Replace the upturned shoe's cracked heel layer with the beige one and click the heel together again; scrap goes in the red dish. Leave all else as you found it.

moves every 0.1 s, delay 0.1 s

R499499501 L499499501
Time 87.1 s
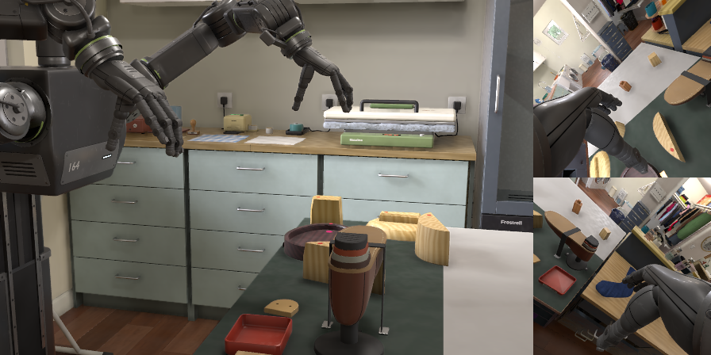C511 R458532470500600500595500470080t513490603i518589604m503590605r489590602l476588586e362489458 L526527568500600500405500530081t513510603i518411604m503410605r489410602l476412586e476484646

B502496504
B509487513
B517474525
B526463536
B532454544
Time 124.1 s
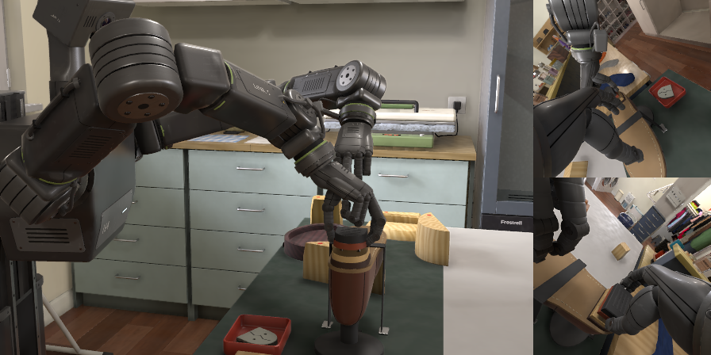C511 R532569488500600498597499475043t512511605i521567606m505567605r491536547l482535543e462505437 L533559524500600500525500597065t512500604i520422605m505422605r492466556l482468550e495528602

R499504500
R499507500
R499507500
hold
hold
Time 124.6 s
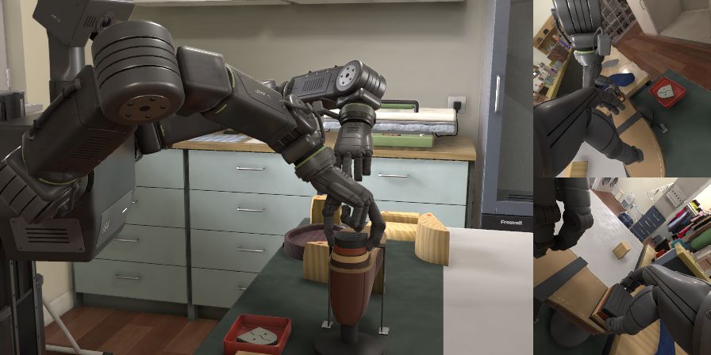C511 R532571488500600498597499475043t512511605i521567606m505567605r491536547l482535543e463506438 L533559524500600500525500597065t512500604i520422605m505422605r492466556l482468550e495528602

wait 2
R499501500t501512499i499494500m500494499
Rt499500500i500499500m500499500
Rt500499500i500501500m500501500
R499499501t500499500i500502500m500502500
R499494501t500499500i500502500m500502500
R499488501t500498500i500503500m500503500
R498480500t500495500i500505500m500505500r500500501l500499503
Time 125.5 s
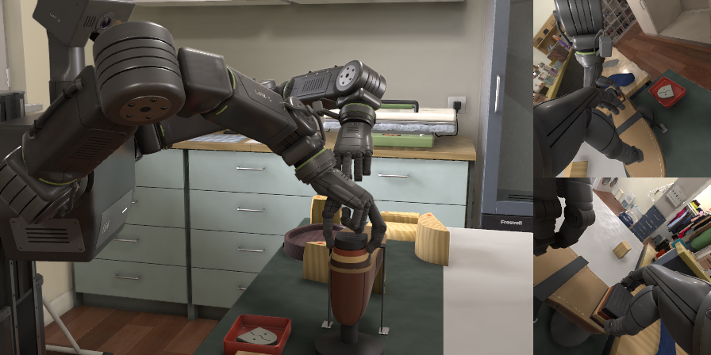C511 R532571488500600498597499475048t512508605i521570606m505570606r491536547l482535543e463506438 L533559524500600500525500597065t512500604i520422605m505422605r492466556l482468550e495528602

R496476501t500496500i499504500m500504500r500498505
R488479501i499502500m500502500r500499504l500498505
R480487502501500500500
R476496502t501500500r500498503l500500502
R477502502502500501500r500498503l501500501
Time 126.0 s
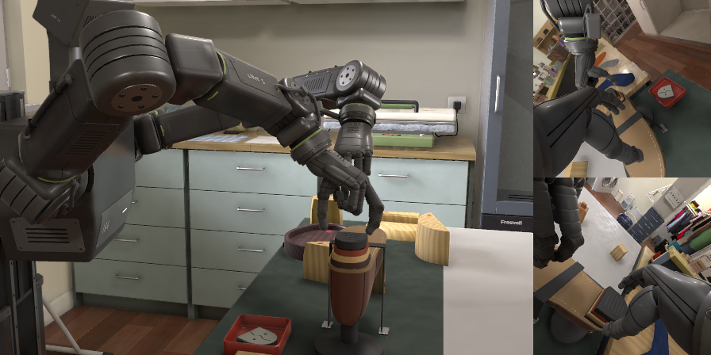C511 R529564488501600498597499475057t512504605i520574606m505574606r492535551l482533547e459503437 L533559524500600500525500597065t512500604i520422605m505422605r492466556l482468550e495528602

R484507502r500499503l501500501
R491511502l500500501
R496513502500500500500l500500501e506507498
R498513501r500501501l500500501
R498514501
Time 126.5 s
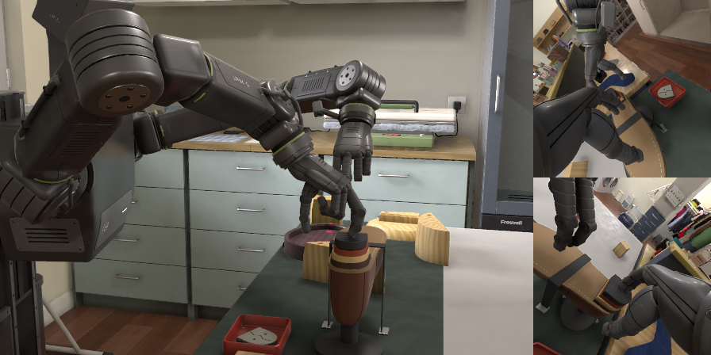C511 R524566489501600500597499475057t513505605i520574606m505574605r492533555l482533549e457503435 L533559524500600500525500597065t512500604i520422605m505422605r492466556l482468550e495528602

R499516500i500499500
R500516500i500498500m501498501
hold
Ri500497500
Rm501498502
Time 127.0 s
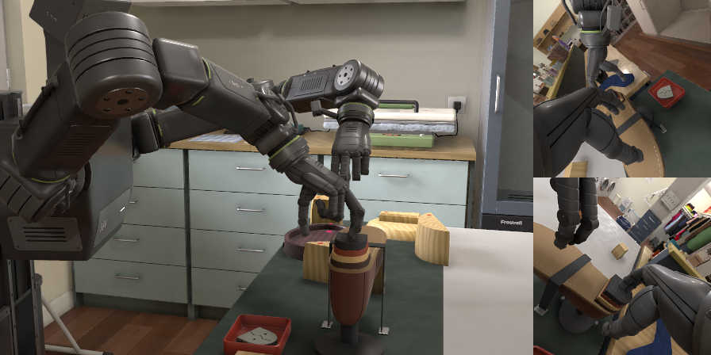C511 R523567489504600499597496475058t513505605i520575605m505575604r492534555l482533550e458504434 L533559524500600500525500597065t512500604i520422605m505422605r492466556l482468550e495528601

Rm501498502
Ri500497501
R499510500t500495500i500504501m501505503
R499504500t500489500i500511501m502512503
R499494499t500489500m502515503
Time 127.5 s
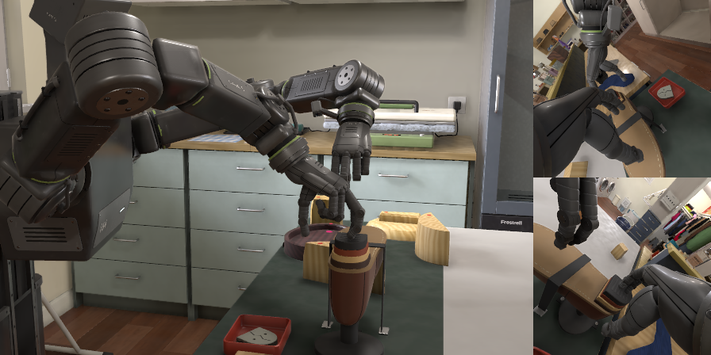C511 R523567489504600499597496475060t513502605i520575605m505575604r492534555l482533550e458504434 L533559524500600500525500597065t512500604i520422605m505422605r492466556l482468550e495528601

R498482498i500513498m502516501
R493469495i500503499m502517500
R481459491m500503499
R475460488i500501500m499496499
R476469489e475491491
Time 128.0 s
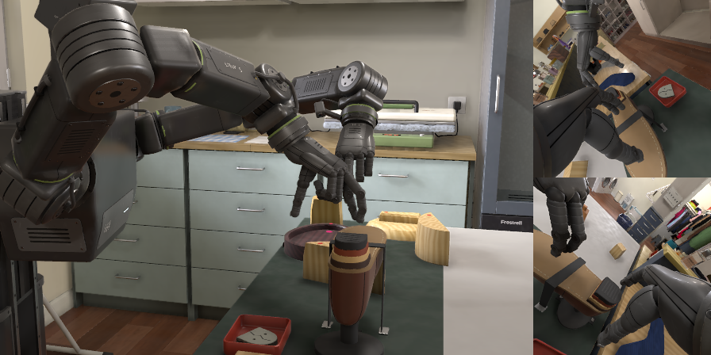C511 R521558487501600500597500475080t513493604i520584606m507591606r492534555l482533550e453502433 L534559524500600500525500597065t512500604i520422605m505422605r492466556l482468550e495528602

R484481492i500502499m499496499e482491497
hold
hold
hold
hold
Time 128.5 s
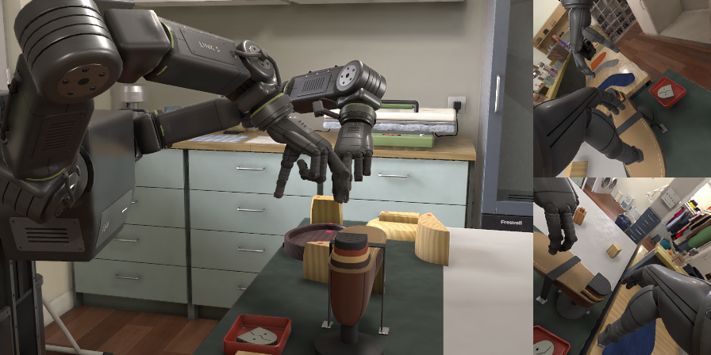C511 R516551484500600500597500475080t513493604i520586605m506586605r492534555l482533550e446499430 L533559524500600500525500597065t512500604i520422605m505422605r492466556l482468550e495528602

hold
hold
R499499501
hold
hold
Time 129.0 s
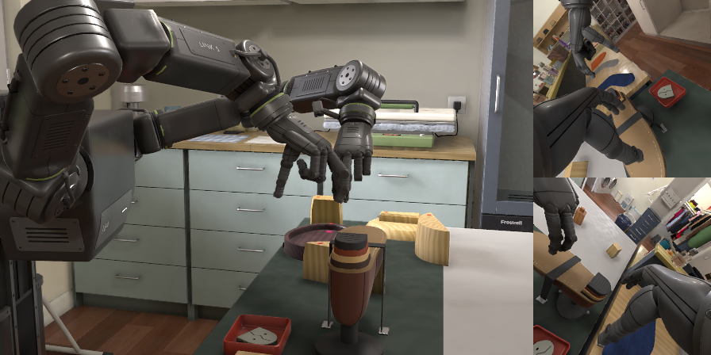C511 R516551484500600500597500475080t513493604i520586605m506586605r492534555l482533550e446499430 L533559524500600500525500597065t512500604i520422605m505422605r492466556l482468550e495528602

hold
hold
hold
hold
hold
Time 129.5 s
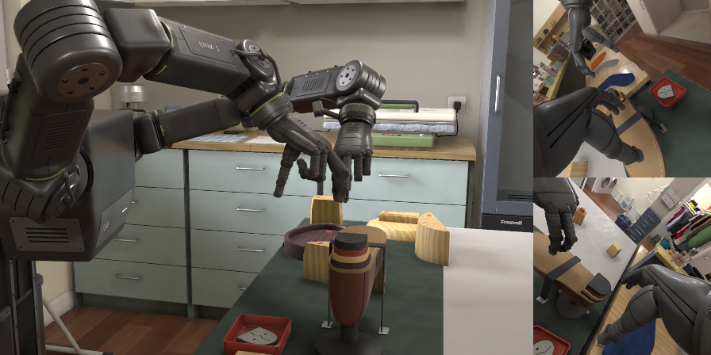C511 R516551484500600500597500475080t513493604i520586605m506586605r492534555l482533550e446499431 L533559524500600500525500597065t512500604i520422605m505422605r492466556l482468550e495528602

done
